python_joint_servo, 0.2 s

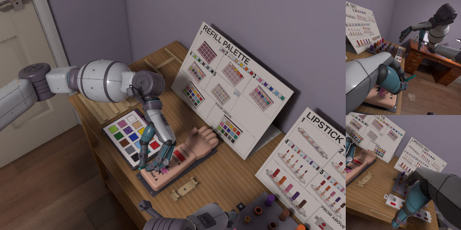R joints 90 63 -27 132 -115 101 -130, 626 -298 182, 0 0 -100, 100 0 0, 119, tips 21 -14 152, 30 130 154, 6 130 155. L joints 102 38 -59 100 124 -73 7, 621 -21 127, -72 -33 -61, -41 91 0, 4, tips 22 -45 153, 29 -69 154, 6 -70 154. Torso joints 268. Camera 402 -493 1083, 33 49 -81, 83 -55 0
right.servo_j([1.573, 1.101, -0.468, 2.302, -2.005, 1.762, -2.276])
right.gripper.move(0.119)
right.move_thumb(0.021, -0.014, 0.152)
right.move_index(0.030, 0.130, 0.154)
right.move_middle(0.006, 0.130, 0.155)
left.servo_j([1.780, 0.670, -1.035, 1.747, 2.159, -1.271, 0.122])
left.gripper.move(0.004)
left.move_thumb(0.022, -0.045, 0.153)
left.move_index(0.029, -0.069, 0.154)
left.move_middle(0.006, -0.070, 0.154)
torso.move(0.268)

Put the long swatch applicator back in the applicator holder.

right.servo_j([1.572, 1.101, -0.469, 2.302, -2.005, 1.761, -2.277])
left.servo_j([1.796, 0.643, -1.057, 1.736, 2.153, -1.254, 0.134])
left.gripper.move(0.000)
left.move_thumb(0.024, -0.073, 0.142)
left.move_index(0.029, -0.051, 0.146)
left.move_middle(0.006, -0.060, 0.150)
